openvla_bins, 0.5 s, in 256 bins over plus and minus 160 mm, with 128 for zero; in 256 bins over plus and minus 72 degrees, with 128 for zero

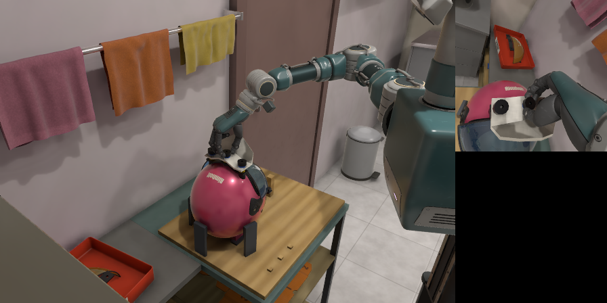R -1 0 1101, -1 87 50, -94 15 -29, 18, tips 14 31 124, 24 63 125, 6 65 125, -10 43 56, -22 42 51. Base. Camera 1639, 0 -87 -50

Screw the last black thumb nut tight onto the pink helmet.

128 129 127 128 156 143 9 128 128 128 128 128 128 128 128 128 128 128 128 128 128 128 128 128 128
